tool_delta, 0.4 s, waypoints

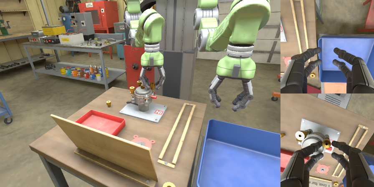R 40 295 632, 0 100 0, 99 0 -12, 22, tips 18 -19 147, 18 19 146, -18 19 147, -18 -19 147. L 259 271 421, 0 100 0, 89 0 -46, 32, tips 18 24 146, 18 -24 146, -18 -24 146, -18 24 146. Base. Camera 1251, -3 47 88, 100 5 0

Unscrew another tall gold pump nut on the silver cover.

R501503500500500477480t500510496i500488496m500486495r500513496 L500500500i500500500m500500500r500500500
